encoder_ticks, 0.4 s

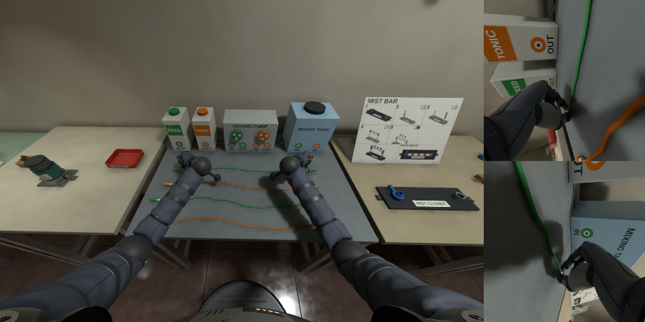R joints 27 13 -25 85 -31 -80 5, 618 -310 13, 0 -75 -66, 100 0 1, 0, tips 15 37 124, 16 55 126, 6 44 68, -10 40 60, -21 40 54. L joints 29 14 -33 84 -30 -84 9, 617 282 13, 1 76 -65, -100 1 0, 0, tips 15 -38 124, 16 -57 126, 6 -43 69, -10 -41 61, -21 -40 55. Torso joints 697. Base. Head 0 47. Camera 129 0 588, 68 0 -73, 0 -100 0
2351,2195,1760,3012,1690,1139,2103,0,15,37,124,16,55,126,6,44,68,-10,40,60,-21,40,54,2381,2205,1676,3005,1712,1092,2155,0,15,-38,124,16,-57,126,6,-43,69,-10,-41,61,-21,-40,55,697,0,0,2048,2047,2582

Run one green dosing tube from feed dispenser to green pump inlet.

2360,2191,1748,3076,1727,1119,2033,0,15,42,123,17,48,124,6,44,65,-10,41,58,-21,42,52,2371,2243,1685,3074,1769,1119,2089,0,15,-43,123,17,-52,124,6,-43,68,-10,-41,62,-21,-39,56,697,0,0,2048,2047,2582
